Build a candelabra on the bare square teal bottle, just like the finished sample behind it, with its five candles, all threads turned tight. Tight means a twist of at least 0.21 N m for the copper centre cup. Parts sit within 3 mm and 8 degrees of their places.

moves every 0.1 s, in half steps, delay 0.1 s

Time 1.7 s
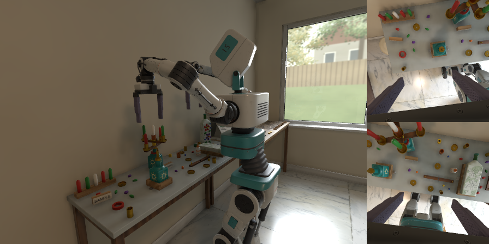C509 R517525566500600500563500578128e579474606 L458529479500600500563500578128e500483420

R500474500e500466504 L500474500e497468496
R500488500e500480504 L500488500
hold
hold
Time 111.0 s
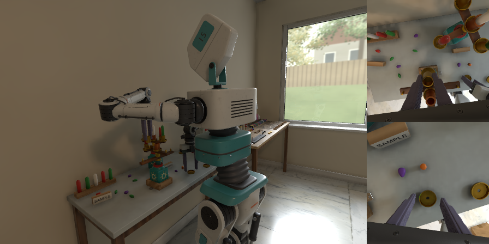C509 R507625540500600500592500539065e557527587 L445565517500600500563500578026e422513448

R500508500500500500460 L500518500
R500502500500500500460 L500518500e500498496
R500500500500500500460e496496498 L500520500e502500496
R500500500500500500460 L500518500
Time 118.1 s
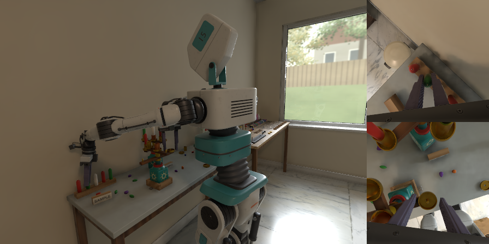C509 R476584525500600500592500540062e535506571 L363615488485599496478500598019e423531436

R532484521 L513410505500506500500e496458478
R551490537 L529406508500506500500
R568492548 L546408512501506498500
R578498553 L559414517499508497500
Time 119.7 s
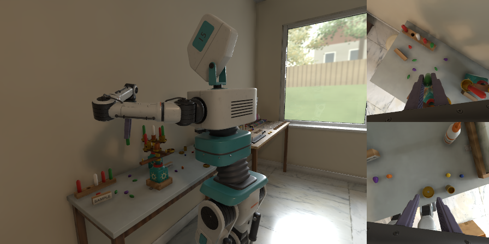C509 R535600566500600500592500539044e602514594 L421557507484599500498500600019e422510435

R561558542 L588476534500508500500e510450546
R548546533 L570484526e509470540
R531532523 L548490520501504498500e506488532
R516518513 L526496511e504492518
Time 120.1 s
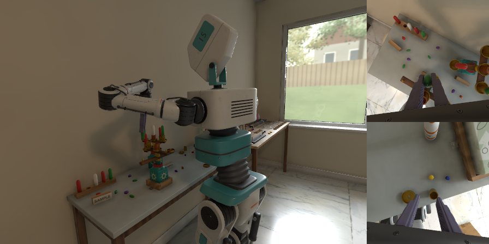C509 R548612575500600500592500539044e616519590 L439551515483599500503500600019e424501446

R511510505 L512498506e503494508
Le501498503
L502500501
L500500500
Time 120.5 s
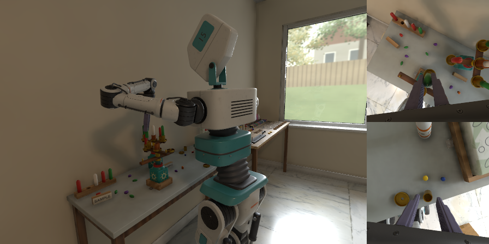C509 R550615577500600500592500539044e619519589 L443551516484599501505500600019e424499448

hold
hold
R499530502 L508514502
R498556504 L514526503
R499546502 L510526503
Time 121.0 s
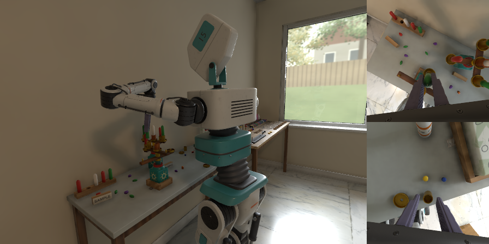C509 R550619577500600500592500539044e618520590 L444553517484599501505500600019e424500449

R500522500499500502460e492500503 L504522502
R500508500499500502460e497496501 L503518499
R499502502500500500460 L501518498
L500524500
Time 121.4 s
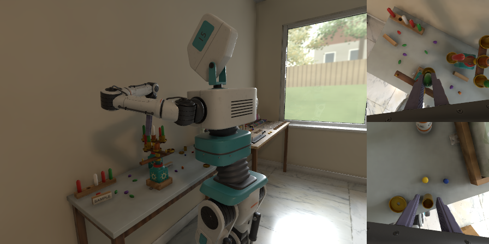C509 R550624578500600500592500539043e616522590 L445557517484599501505500600019e424502449

R500500500500500500468 L499528502
L500518500
hold
hold
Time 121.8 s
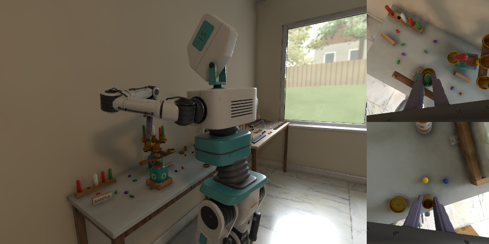C509 R550624578500600500592500539027e616522590 L445562517484599501505500600019e423504449

L498502499
hold
hold
L500502500500500500514
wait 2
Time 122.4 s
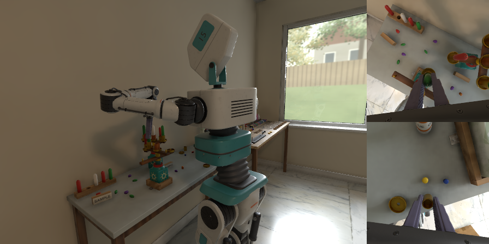C509 R550624578500600500592500539027e616522590 L445562517485599501505499600019e423504449

hold
hold
L500498500
hold
hold
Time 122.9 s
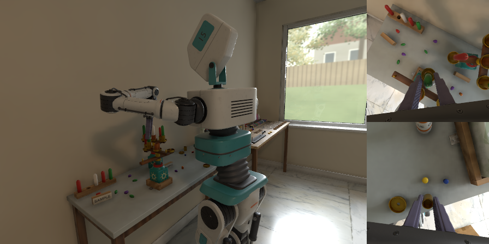C509 R550624578500600500592500539027e616522590 L445562517485599501505500600033e423504449

hold
R500486500 L500476500
R496472498 L500452500
R487466491 L500438500e508466502
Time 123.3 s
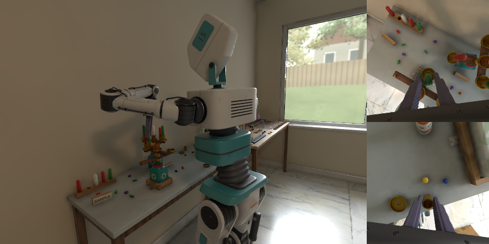C509 R550622578500600500592501539027e616522590 L445558517485599501505500600033e423503449

R472464484 L498438499500500500503e513452500
R455454475 L494454499e510462494
R440444467 L486474497500498500500
R431440460 L466498492
